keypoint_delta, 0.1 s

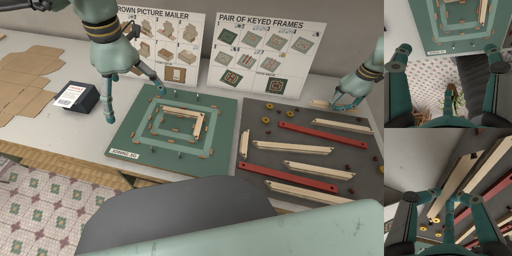R 559 532 467, 0 100 0, -23 0 -97, 12, tips 0 -23 145, 4 8 143, -6 8 142. L -157 325 325, 0 100 0, 99 0 17, 142, tips 0 82 147, 71 -41 147, -71 -41 147. Base. Head -10 55. Camera 604, 0 83 56, 100 0 0

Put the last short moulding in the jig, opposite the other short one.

R500466500502500505499499493t500530483i475480475m524482478 L500500500499500500499500500
